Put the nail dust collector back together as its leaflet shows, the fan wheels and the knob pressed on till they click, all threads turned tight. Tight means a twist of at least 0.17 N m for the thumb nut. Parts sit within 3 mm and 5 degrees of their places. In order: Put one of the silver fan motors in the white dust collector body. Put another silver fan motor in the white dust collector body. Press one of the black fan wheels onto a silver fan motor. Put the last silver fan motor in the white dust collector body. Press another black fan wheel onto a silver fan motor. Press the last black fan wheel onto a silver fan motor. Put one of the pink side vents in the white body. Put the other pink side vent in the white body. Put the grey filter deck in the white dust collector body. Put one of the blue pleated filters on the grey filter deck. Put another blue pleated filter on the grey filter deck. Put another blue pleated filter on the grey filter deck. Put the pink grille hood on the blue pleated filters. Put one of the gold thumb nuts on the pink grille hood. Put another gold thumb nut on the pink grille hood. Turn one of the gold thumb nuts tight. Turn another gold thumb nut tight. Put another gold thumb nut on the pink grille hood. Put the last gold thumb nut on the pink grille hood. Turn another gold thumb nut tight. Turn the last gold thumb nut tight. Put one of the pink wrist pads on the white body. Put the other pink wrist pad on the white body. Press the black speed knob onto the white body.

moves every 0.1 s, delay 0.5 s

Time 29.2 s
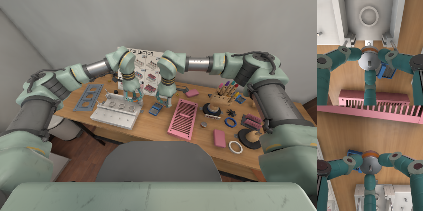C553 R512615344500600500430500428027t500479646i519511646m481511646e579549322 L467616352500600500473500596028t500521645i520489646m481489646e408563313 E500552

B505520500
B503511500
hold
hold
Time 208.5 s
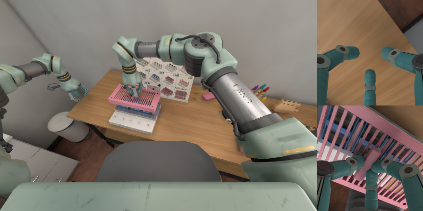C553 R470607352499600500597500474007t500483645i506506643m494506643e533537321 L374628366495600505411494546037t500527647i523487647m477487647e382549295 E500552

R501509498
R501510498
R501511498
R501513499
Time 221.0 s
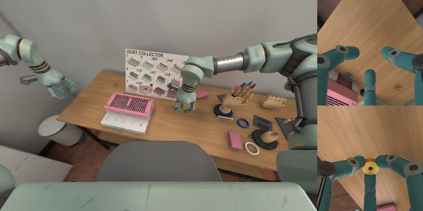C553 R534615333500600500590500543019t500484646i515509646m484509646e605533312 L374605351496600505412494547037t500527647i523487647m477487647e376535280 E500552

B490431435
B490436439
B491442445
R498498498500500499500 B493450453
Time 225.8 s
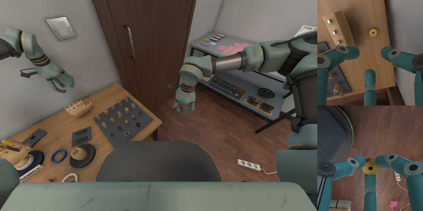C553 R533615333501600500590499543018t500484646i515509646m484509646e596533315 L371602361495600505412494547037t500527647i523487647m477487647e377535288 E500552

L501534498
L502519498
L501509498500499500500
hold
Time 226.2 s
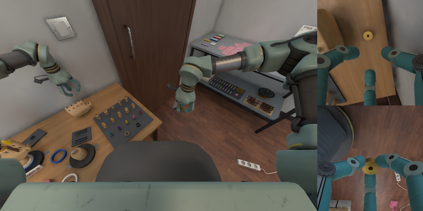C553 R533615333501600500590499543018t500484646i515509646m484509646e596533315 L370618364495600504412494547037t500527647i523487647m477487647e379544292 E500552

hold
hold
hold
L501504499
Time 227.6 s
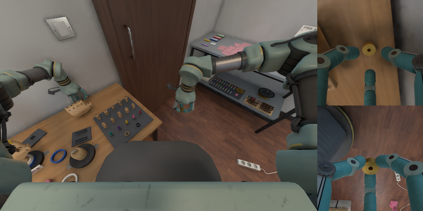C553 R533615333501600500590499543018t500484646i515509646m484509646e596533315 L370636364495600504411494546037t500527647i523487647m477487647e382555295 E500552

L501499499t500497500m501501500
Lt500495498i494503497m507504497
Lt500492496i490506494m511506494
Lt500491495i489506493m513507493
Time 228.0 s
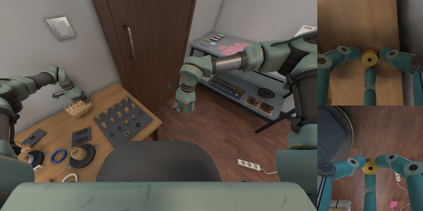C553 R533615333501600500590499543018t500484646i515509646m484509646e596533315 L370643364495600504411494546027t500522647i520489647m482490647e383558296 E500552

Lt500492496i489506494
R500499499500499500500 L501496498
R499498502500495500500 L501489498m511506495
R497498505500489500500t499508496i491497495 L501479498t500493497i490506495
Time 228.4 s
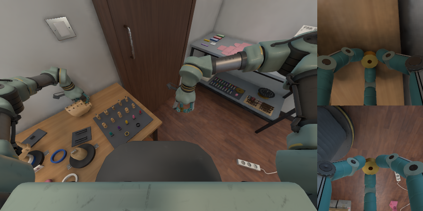C553 R533615333501600500590499543018t500484646i515509646m484509646e596533315 L370643364495600504411494546020t500518647i516491647m484491647e383558296 E500552

R495497510500480500500 L501463498
R492497513500472500500 L501449498
R490497517500464500500 L502437498
R489496519500459501500 L503432498500499500500
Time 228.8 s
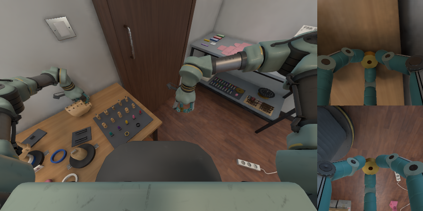C553 R532615333501600500590499543018t500484646i515509646m484509646e596533315 L370643364495600504411494546019t500517646i516491646m485492646e383558296 E500552

R489496520500455501500 L510437495500496500500
R489496520500453501500 L519446492500493500500
R489496520501452500500 L535459485500489500500
R488496520501453500500t499509496i491496496 L549470479500485500500e494477489
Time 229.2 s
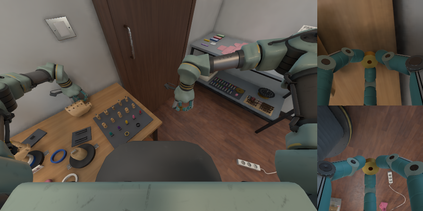C553 R531614336501600500580499560018t500484646i515509645m484509646e593532316 L370633364495600505411494546019t500517646i516491646m485492646e380551294 E500552

R489496519501457500500t499509496m513492493 L562476474500482500500
R490496517500463500500t499510496i490495496m513491493 L569479471500480499500
R492497514500471500500t499510496 L572479469499478499500t500492496i488507494m513506493
R494497510500479500500 L574479469499477499500t500490495i487508493m515507492
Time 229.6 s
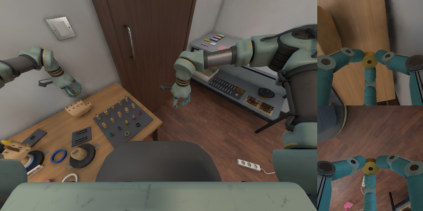C553 R527614342500600500546500589018t500484646i515509645m484509646e588530318 L372615364495600505410493542019t500517646i516491646m485492646e378541290 E500552

R497498506500487501500 L575479469499476499500t500489495i485509492m516508491
L575480469500476500500
L575480469500476500500
R501499499501499500500 L574480469500476500500e520487519
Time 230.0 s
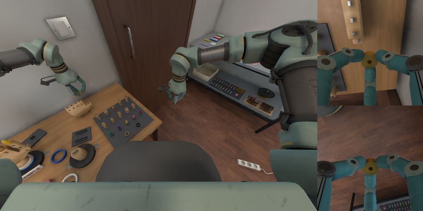C553 R524613348501600500504500600018t500484646i515509646m484509646e583529319 L390608357494600504404493526019t500517646i516491646m485492646e376535286 E500552

L574480469500476500500e525486523
L574481469499477499500
R500498499500500500500 L572487470499478500500
L569494472499480500500
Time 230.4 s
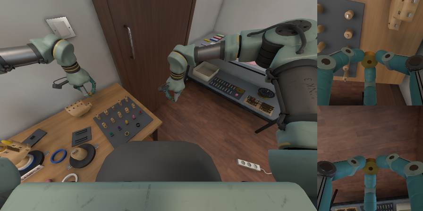C553 R522613350500600500489500599018t500484646i515509646m484509646e581529320 L412603348494600502400494502018t500517646i516491646m486492646e378532288 E500552

L558507476500483500500
L544518481500486500500
L528523487500489499500
L515523492500492499500
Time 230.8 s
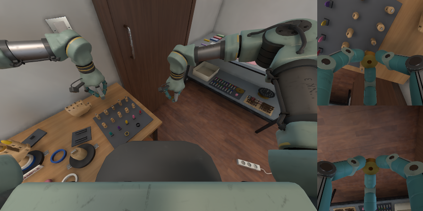C553 R522613350500600501489499599018t500484646i515509646m484509646e581529320 L433597340493600501403494478018t500517646i516491646m486492646e385528295 E500552

L507516496
L502509498
hold
hold
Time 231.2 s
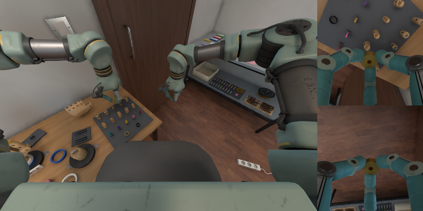C553 R522613350500600500489500599018t500484646i515509646m484509646e581529320 L450599333493600499408493462018t500517646i516491646m486492646e393530303 E500552

hold
hold
hold
hold
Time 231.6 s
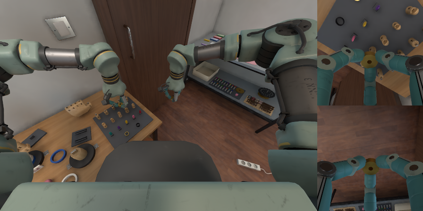C553 R522613350500600500489500599018t500484646i515509646m484509646e581529320 L453604332494600499410494457018t500517646i516491646m486492646e394533304 E500552

L500499499
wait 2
B499502502
B494508508
B488516516
B481525525
L495498496 B474533533
B468541541
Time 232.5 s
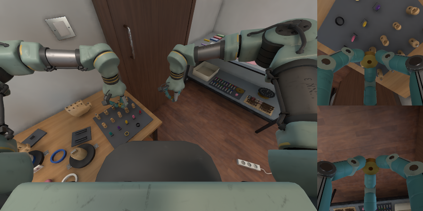C553 R522613350500600500489500599018t500484646i515509646m484509646e581529320 L453605332494600499410494457018t500517646i516491646m486492646e393533304 E500552

B463547548
B459552553
B455555556
B454557558
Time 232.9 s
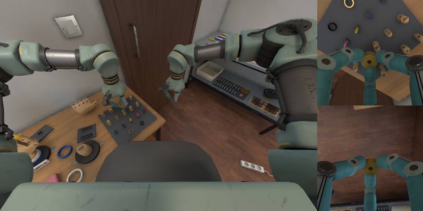C553 R521613350500600500489500599018t500484646i515509646m484509646e576529318 L452605331493600499410493457018t500517646i516491646m486492646e388533299 E500552

B453557559
B454557559
B455555557
B459552553
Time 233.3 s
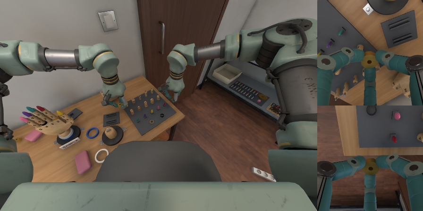C553 R522613350500600500489500599018t500484646i515509646m484509646e576529318 L452605332494600499410494457018t500517646i516491646m486492646e389533299 E500552

B462547548
Rt499510495i491494495m513492493 B468541542
B473534535
Lt501490495i484507492 B480526526
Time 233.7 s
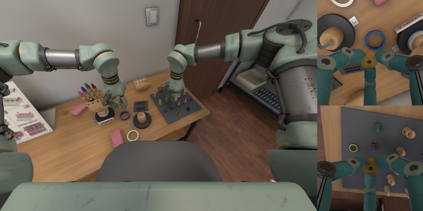C553 R522612350500600500489500599018t500484646i515509646m484509646e577529319 L453605332494600499410494457018t500517646i516491646m486492646e389533299 E500552

R503500500 B486517518
Rt499508496i492496496m511492494 B494508509
Lt501493497i489506495m512505494 B499506505
Lt501494498m511505495 B502511508
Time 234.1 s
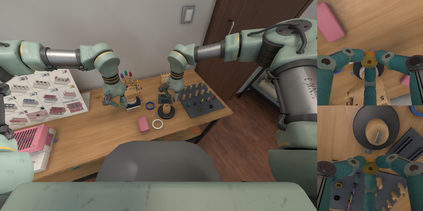C553 R523612351501600500489500599018t500484646i515509646m484510646e580529320 L453605333494600499410494457018t500517646i516491646m486492646e393533303 E500552

Lt501494498 B502520516
Lt501494497 B503530524
B503540531
B504549538
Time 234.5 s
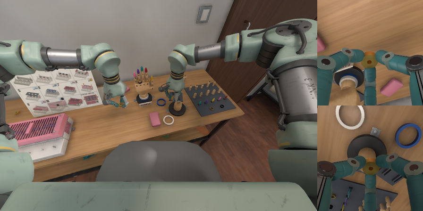C552 R523612351500600500489500599018t500484646i515509646m484510646e582530321 L454605333494600499410494457018t500517645i516491646m486492646e395533305 E500552

B504556544
B504561548
B504565552
B504568554
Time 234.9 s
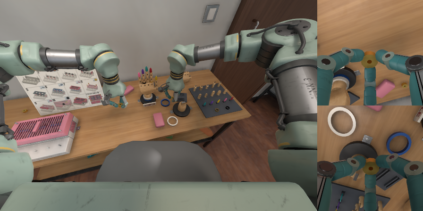C553 R521613350499600500489500599018t500484646i515509646m484510646e575529321 L451605332493600499410493457019t500517646i516491646m486492646e387533302 E500552

B504570556
B504570555
B504568554
B504565552
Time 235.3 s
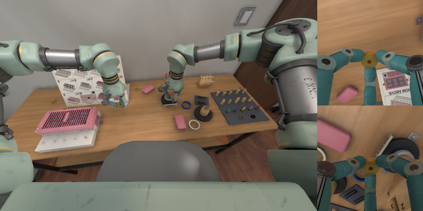C553 R522613350500600500489500599018t500484646i515509646m484510646e576529321 L452605332494600499410494457019t500517646i516491646m486492646e388533302 E500552

B504560548
B504555544
Rt499508496i491497496 B504548538
B503540532
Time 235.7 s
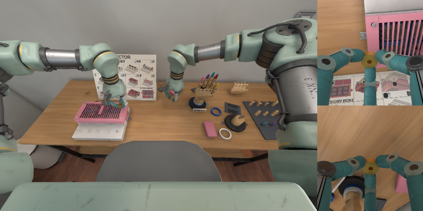C553 R522613350500600500489500599018t500484646i515509646m484510646e576529321 L453605332494600499410494457019t500517646i516491646m486492646e389533302 E500552

L502498499 B503531524
B502521517
B501511509
hold
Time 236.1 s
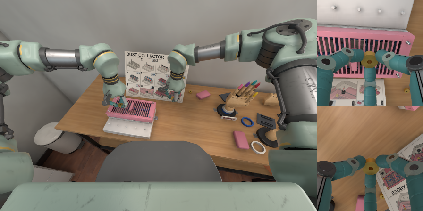C553 R522613350500600500489500599018t500484646i515509646m484510646e579529320 L453605332494600499410494457019t500517646i516491646m486492646e391533303 E500552

hold
hold
hold
hold
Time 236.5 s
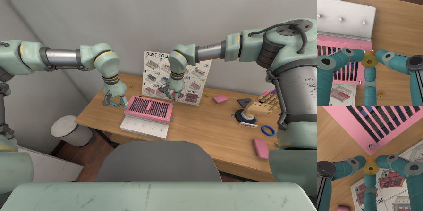C553 R523612350501600500489500599018t500484646i515510646m484509646e583529319 L454605332494600499410494457019t500517646i516491646m486492646e395533304 E500552

hold
hold
hold
L502499499
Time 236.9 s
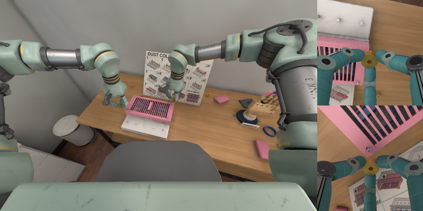C553 R522613350500600500489500599018t500484646i515510646m484509646e580529320 L452605332493600499410494457019t500517646i516491646m486492646e393533304 E500552

L504503503
L506508507
L509514513
L512518516500499500500
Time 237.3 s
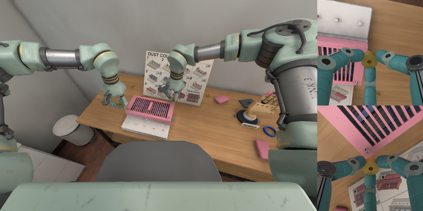C553 R522613350500600500489500599018t500484646i515510646m484509646e581529320 L453605332494600499410494457019t500517646i516491646m486492646e394533304 E500552

L512517516
L510514513
L507508508
hold
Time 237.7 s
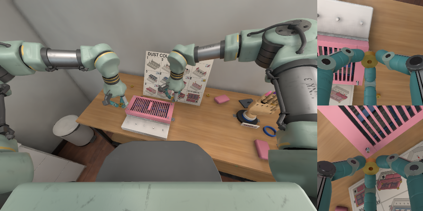C553 R522613350500600500489500599018t500484646i515510646m484509646e581529320 L453606334494600499410494457019t500517646i516491646m486492646e395535305 E500552

hold
hold
hold
R498502495t499512494i486493493m516489491 L500505499t501490495i484509491m517508490
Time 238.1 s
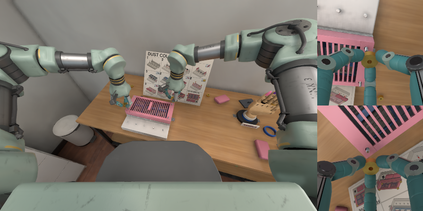C553 R522613350500600500489500599018t500484646i515510646m484509646e581529319 L456611338494600499410494456019t500517646i516491646m486492646e399538308 E500552

R497506491t499514493i484492491m517488490 L500511499t501488495i482510490m519509489
R496507490t499514493m518488490 L499514499t501488495
R498507493t499514493 L499514499t501488494
R499507496t499514493i485492492m519489489 L500511499t501488494i481510489
R500509497t499513493 L500509499t501488494
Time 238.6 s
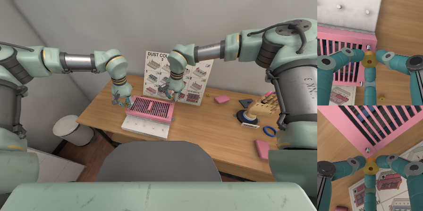C553 R522613350500600500489500599018t500484646i515510646m484509646e581529320 L457612339494600499410494456019t500517646i516491646m486492646e399538309 E500552

R500509498t499513493 L501507499t501488494
R500508499t499513493 L501506499t501488494
R501507499t499513493 L501505499t501489494
R501506499t499513493i486491492 L500504499t501489494
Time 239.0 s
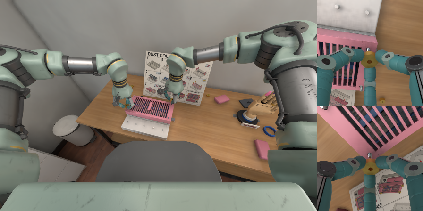C553 R521615348500600500489500599018t500485646i514510645m484509646e581531320 L457616339494600499410494456018t500517646i516492646m486492645e399541309 E500552

R501505499t499513493 L500503498t501489495
R501504499t499513493 Lt501489495
R500503499t499513493i486492492 Lt501489495
Rt499513493m519488488 Lt501488495m517509490
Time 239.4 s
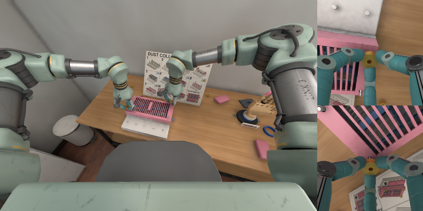C553 R521618348500600500489500599018t500485645i514510645m484509646e580532320 L457619339494600499410494456018t500517646i516492646m486492645e399543310 E500552

Rt499513493 Lt501488495
Rt499513493 Lt501488495
Rt499513493 Lt501488495i481510489
Rt499513493 Lt501486493i479511487m521511487
